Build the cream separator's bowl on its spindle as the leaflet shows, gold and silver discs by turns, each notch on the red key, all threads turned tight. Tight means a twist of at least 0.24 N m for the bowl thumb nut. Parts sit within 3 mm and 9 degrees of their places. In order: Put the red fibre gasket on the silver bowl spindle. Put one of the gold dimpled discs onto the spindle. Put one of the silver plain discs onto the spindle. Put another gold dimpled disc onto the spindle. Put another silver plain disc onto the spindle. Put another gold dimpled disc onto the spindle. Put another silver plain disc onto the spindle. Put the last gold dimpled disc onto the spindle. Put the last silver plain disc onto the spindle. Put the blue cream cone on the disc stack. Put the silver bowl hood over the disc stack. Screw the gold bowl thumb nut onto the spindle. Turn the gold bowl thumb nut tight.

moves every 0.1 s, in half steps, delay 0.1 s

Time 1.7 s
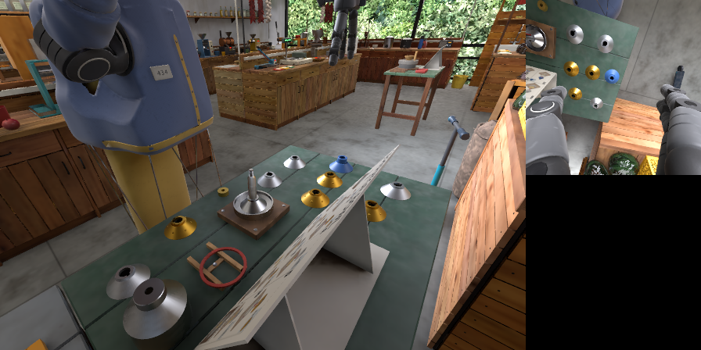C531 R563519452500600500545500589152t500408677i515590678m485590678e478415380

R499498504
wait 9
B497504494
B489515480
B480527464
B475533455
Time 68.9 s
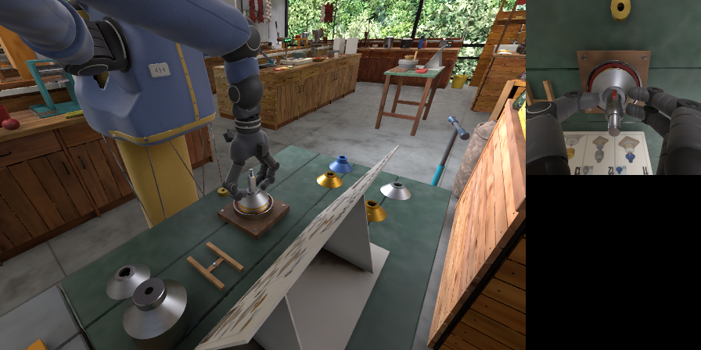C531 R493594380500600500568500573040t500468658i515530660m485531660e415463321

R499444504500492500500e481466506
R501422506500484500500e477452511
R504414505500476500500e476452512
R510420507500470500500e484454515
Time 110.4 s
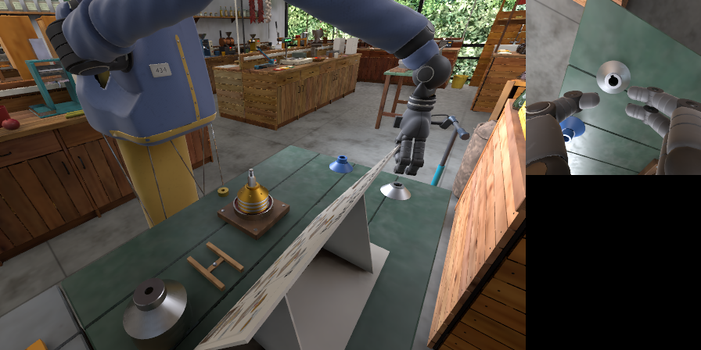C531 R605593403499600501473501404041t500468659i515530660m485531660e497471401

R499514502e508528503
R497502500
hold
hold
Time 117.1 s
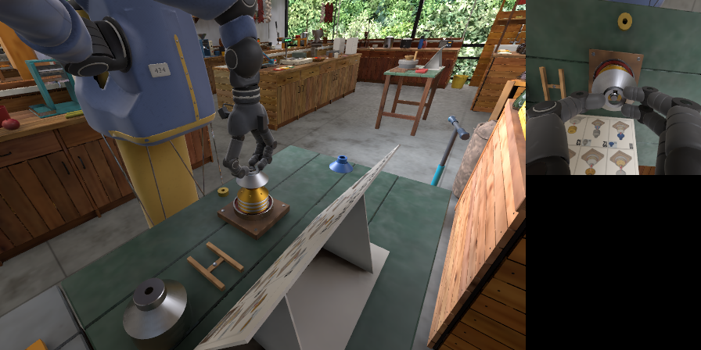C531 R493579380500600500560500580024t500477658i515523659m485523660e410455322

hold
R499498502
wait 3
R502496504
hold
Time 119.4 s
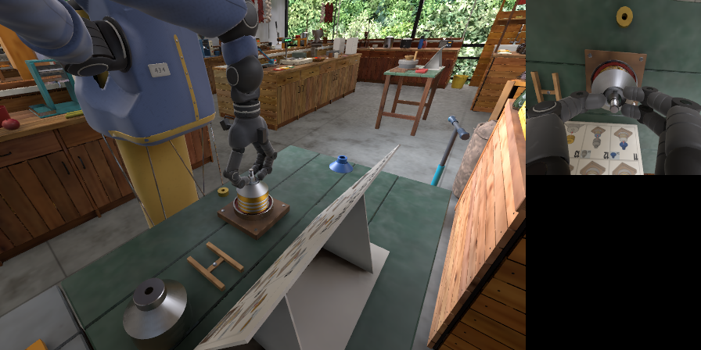C531 R493586380500600500563500578024t500477658i515523659m485523660e412460321

R499508504
R500508503
R500506503t500503499i500498500m500498500
Rt500500499i500499500m500499500
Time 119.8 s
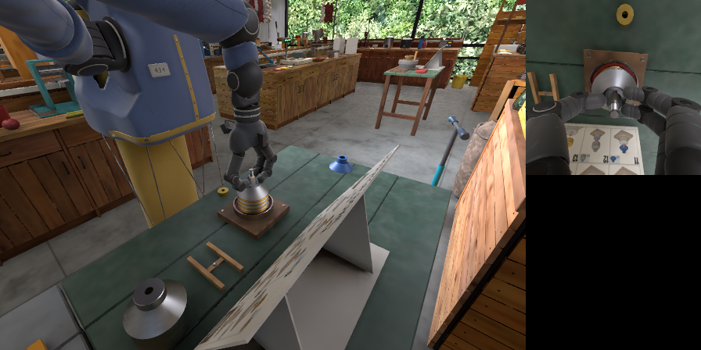C531 R493588380500600500563500578024t500477658i515523659m485523659e413461321

Rt500498500i500502500m500502500
Rt500497500i500503500m500503500
Rt500496500i500505500m500505500
Rt500493500i500506500m500506500
Rm500505500
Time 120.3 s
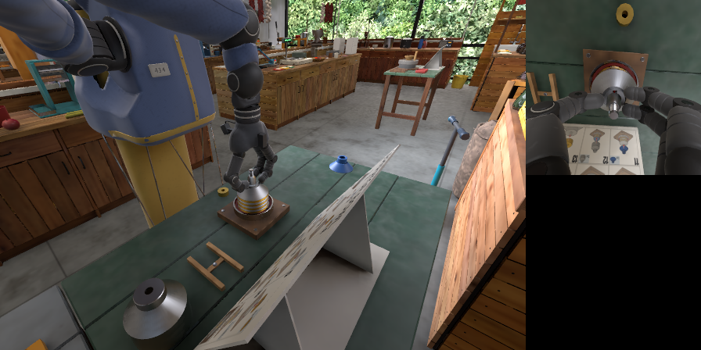C531 R493589380500600500563500578029t500474658i515525659m485525660e413462321

hold
Rt500498501
Ri500501501
hold
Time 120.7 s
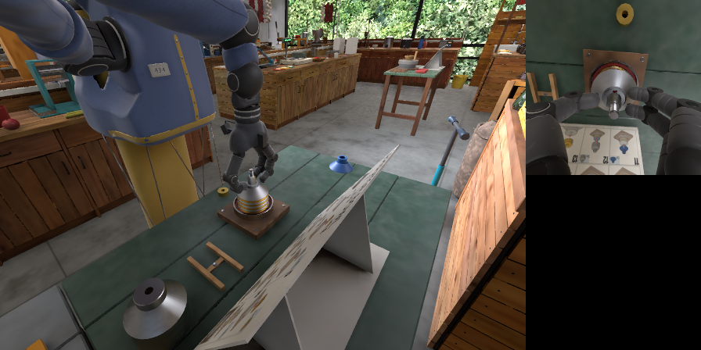C531 R493588380500600500563500578040t500468659i515530660m485530660e413462321

hold
R499482502t500498500i500503500m500503500
R499466502
R499442504e482466507
R502424507i500501500e482456511
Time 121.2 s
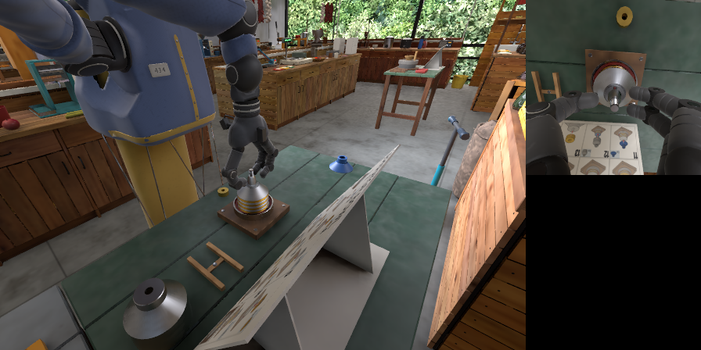C531 R493584380500600500563500578044t500466659i515533660m485533660e412460321

R515426516e498462516
R533444526e522472521
R557472544e558484530
R574494562e586496538
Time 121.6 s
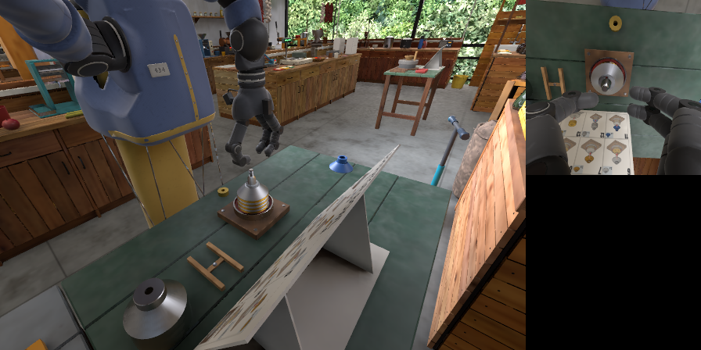C531 R498570384500600500563500578045t500466659i515533660m485533660e412451325

R582508568e596508541
R581514569e592510543
R578516567e589512545
R578516567e586516548
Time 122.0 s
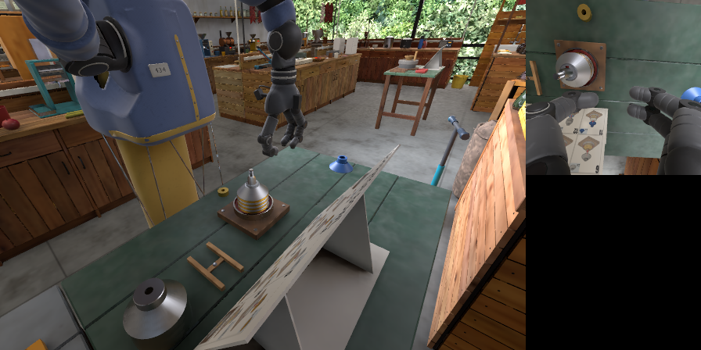C531 R516572398499600500563500578045t500466659i515533660m485533660e433450335

R581516569e587520551
R582516567e583522553
R582516567e579520558
R580516566500502497500e575522560
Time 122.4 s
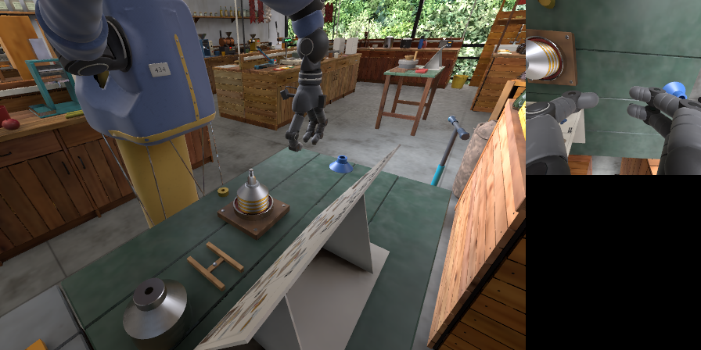C531 R535576413499600500563501578045t500466659i515533660m485533660e453453348

R582514567e574526562
R579516568e572526565
R579518568e570524571
R580516566
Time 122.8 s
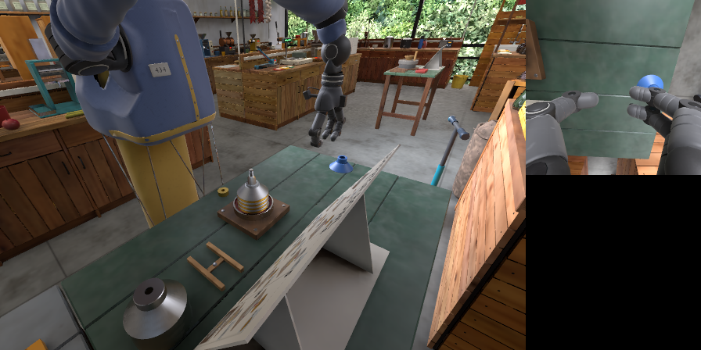C531 R553580427499600500564501577045t500466659i515533660m485533660e470457363

R580522566
R577530564
R562540551e550538564
R541546535
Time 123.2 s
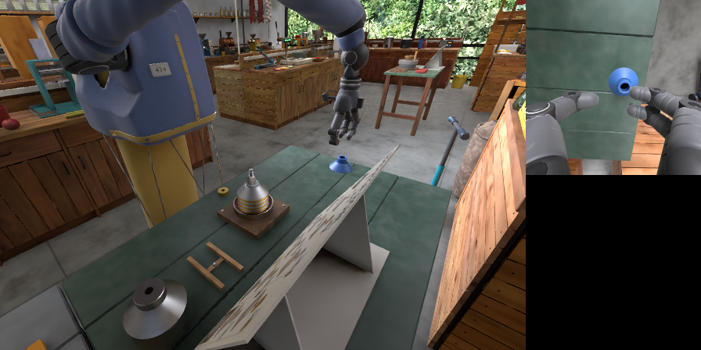C531 R570586441499600500564500577045t500466659i515533660m485533660e485464380

R523538519
R507526508
R500512500
R497502500
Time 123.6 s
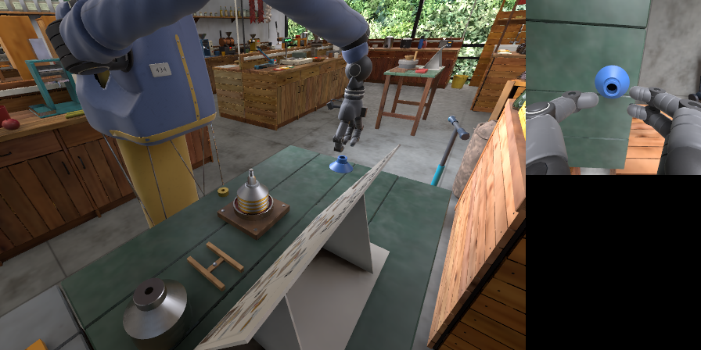C531 R575594445499600500564500577045t500466659i515533660m485533660e491470387

R497498500
hold
hold
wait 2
R498498499
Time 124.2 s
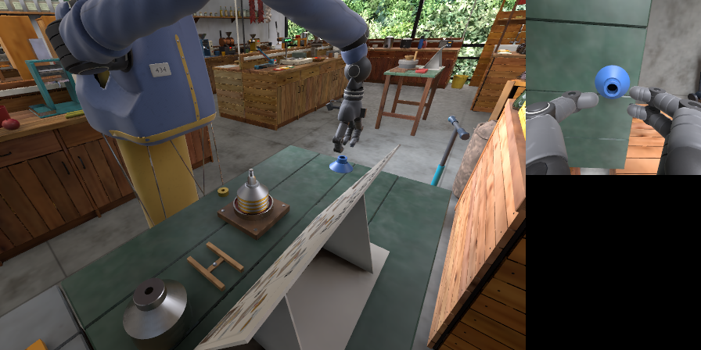C531 R575594445500600500563500577045t500466659i515533660m485533660e490471386

hold
R499498502
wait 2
R499506502
R496518502
